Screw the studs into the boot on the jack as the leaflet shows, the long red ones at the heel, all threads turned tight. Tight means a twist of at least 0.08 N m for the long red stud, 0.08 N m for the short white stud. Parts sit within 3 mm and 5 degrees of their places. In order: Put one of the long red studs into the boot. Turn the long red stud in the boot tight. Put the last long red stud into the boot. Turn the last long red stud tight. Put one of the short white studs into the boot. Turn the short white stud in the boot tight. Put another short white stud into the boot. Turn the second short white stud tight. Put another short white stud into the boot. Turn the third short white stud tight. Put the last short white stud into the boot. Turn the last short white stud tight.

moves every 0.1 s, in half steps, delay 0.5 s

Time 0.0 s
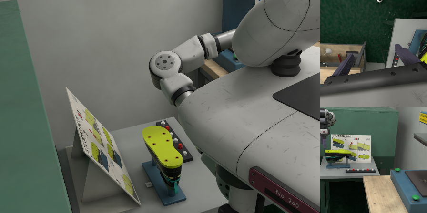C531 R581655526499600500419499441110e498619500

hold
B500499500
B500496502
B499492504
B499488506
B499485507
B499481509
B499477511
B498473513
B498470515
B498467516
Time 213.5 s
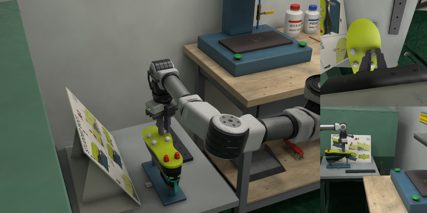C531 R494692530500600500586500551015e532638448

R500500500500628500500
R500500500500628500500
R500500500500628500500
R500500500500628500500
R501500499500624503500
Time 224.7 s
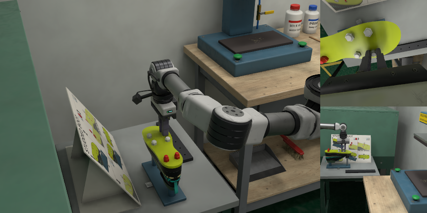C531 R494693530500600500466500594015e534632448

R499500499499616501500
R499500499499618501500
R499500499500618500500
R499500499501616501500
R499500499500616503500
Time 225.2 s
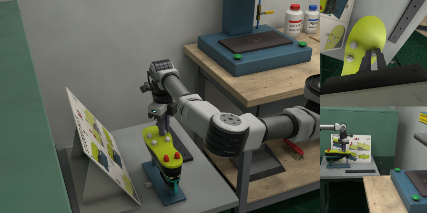C531 R494693530500600500560500580015e533637448

R499500499499616501500
R499500499499616501500
R499500499499616501500
R499500499500618503500e499518499
R499500499501616501500
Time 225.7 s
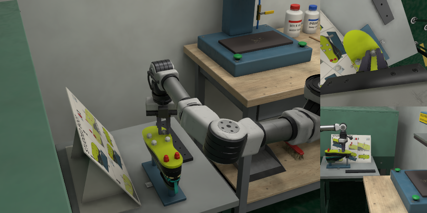C531 R494693530500600500600500490015e532642448

R499500499499608501500
R499500499499598501500
R499500499501584501500
R499500499500574500500
R499500499499560501500
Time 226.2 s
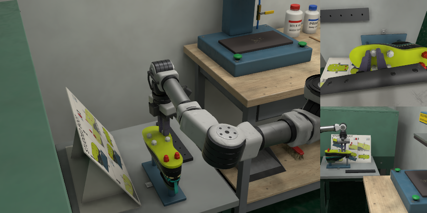C531 R494693530500600500543500410015e531645448

R499500499499550501500
R499500499500540500500
R499500499500532500500
R499500499500524503500
R499500499501520501500
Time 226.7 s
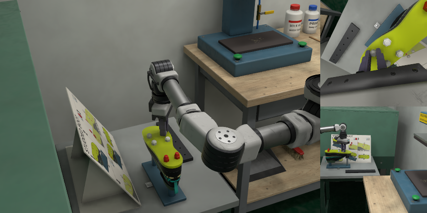C531 R494693530501600500468500405015e531648448

hold
R499500499500504500500
hold
hold
R499500499500500500511
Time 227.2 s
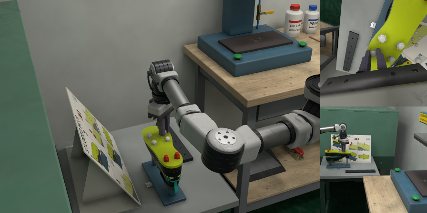C531 R494693530500600500442500419015e531649448

hold
hold
hold
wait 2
R501490501
R501472501e504462499
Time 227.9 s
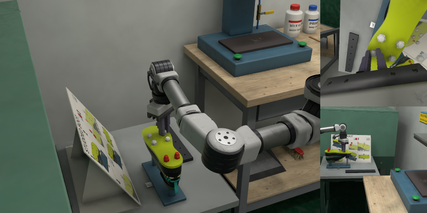C531 R494693530500600501439501421020e531649448

R503450500e506442503
R504432499
R520422493500500500540
R542418484e529428482
R558426477e538426471
R563440478
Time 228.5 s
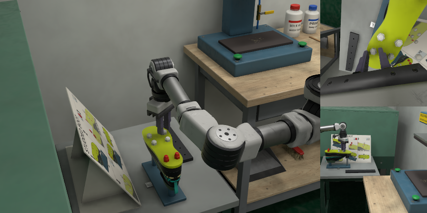C531 R494689530500600501439501421026e531646448

R555460480
R540476485
R526486490
R513494496
hold
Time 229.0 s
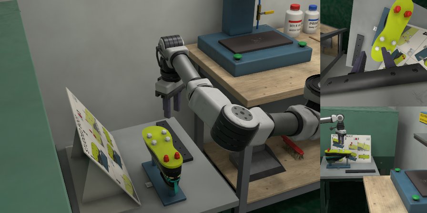C531 R503670527500600500439500421049e536630445

hold
hold
hold
hold
hold
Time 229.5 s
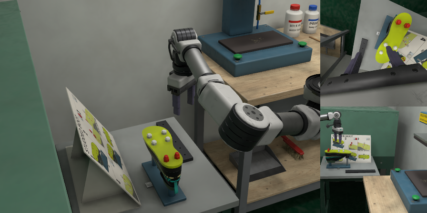C531 R511665524500600501439500421066e541627440

hold
hold
hold
hold
hold
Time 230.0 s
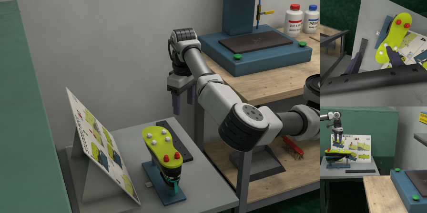C531 R511665524500600501439501421066e541627440

hold
hold
hold
hold
hold
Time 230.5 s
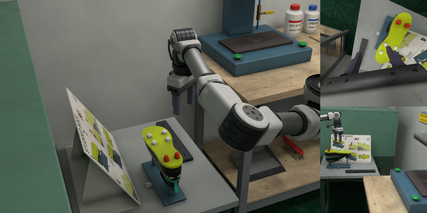C531 R511665524500600501439501421066e541627440

done
